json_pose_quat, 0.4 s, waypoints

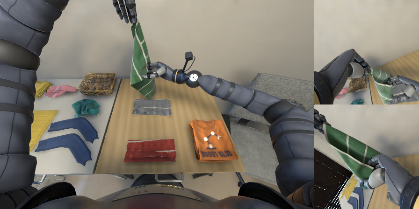R 550 59 1102, -24 96 -11, 97 24 0, 37, tips 15 21 124, 21 72 125, 4 73 125, -12 73 121, -28 75 109. L 600 81 1292, 19 -12 -97, -98 -10 -18, 0, tips 14 -42 125, 17 -52 126, 3 -48 124, -13 -47 122, -27 -49 110. Base. Head 0 52. Camera 125 0 1407, 61 0 -79, 0 -100 0
{"right": {"position": [0.550, 0.059, 1.102], "rotation": [0.524, -0.458, -0.588, -0.412], "gripper": 0.037, "thumb": [0.015, 0.021, 0.124], "index": [0.021, 0.072, 0.125], "middle": [0.004, 0.073, 0.125], "ring": [-0.012, 0.073, 0.121], "little": [-0.028, 0.075, 0.109]}, "left": {"position": [0.600, 0.081, 1.292], "rotation": [0.019, -0.732, 0.671, -0.112], "gripper": 0.000, "thumb": [0.014, -0.042, 0.125], "index": [0.017, -0.052, 0.126], "middle": [0.003, -0.048, 0.124], "ring": [-0.013, -0.047, 0.122], "little": [-0.027, -0.049, 0.110]}, "base": [0.000, 0.000, 0.000], "head": [0.001, 0.909]}

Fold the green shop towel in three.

{"right": {"position": [0.552, 0.057, 1.101], "rotation": [0.533, -0.445, -0.597, -0.400], "gripper": 0.028, "thumb": [0.015, 0.026, 0.124], "index": [0.021, 0.068, 0.125], "middle": [0.004, 0.068, 0.125], "ring": [-0.012, 0.068, 0.121], "little": [-0.028, 0.069, 0.109]}, "left": {"position": [0.599, 0.081, 1.292], "rotation": [0.019, -0.730, 0.674, -0.112], "thumb": [0.018, -0.064, 0.115], "index": [0.019, -0.037, 0.120], "middle": [0.005, -0.044, 0.122]}, "base": [0.001, 0.000, 0.000], "head": [-0.001, 0.908]}
